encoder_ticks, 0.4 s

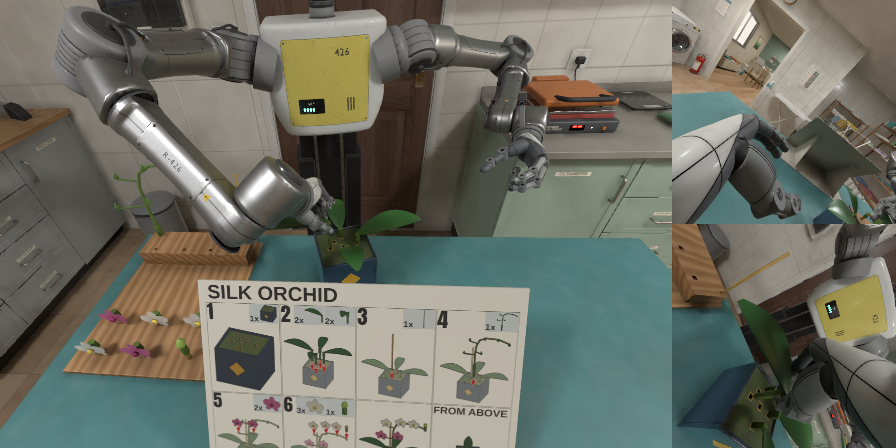R joints 99 43 -117 87 -18 76 13, 500 -33 163, -11 48 -87, -99 -10 7, 0, tips 17 40 134, 18 63 135, 7 49 68, -11 46 60. L joints -44 71 13 141 55 -1 86, 423 353 200, 34 -90 -26, -93 -36 0, 61, tips 12 -12 134, 25 -90 135, 6 -89 135, -11 -44 71. Torso joints 773. Base. Camera 1025 -40 593, -78 4 -63, 8 100 -5
3179,2536,713,3035,1840,2907,2201,0,17,40,134,18,63,135,7,49,68,-11,46,60,1544,2856,2193,3649,2674,2034,3029,61,12,-12,134,25,-90,135,6,-89,135,-11,-44,71,773,0,0,2048

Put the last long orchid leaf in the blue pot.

3168,2531,711,3033,1836,2899,2200,0,24,61,126,21,42,127,7,48,68,-11,46,60,1544,2856,2193,3649,2674,2034,3029,61,13,-12,134,25,-90,135,6,-89,135,-11,-44,71,773,0,0,2048
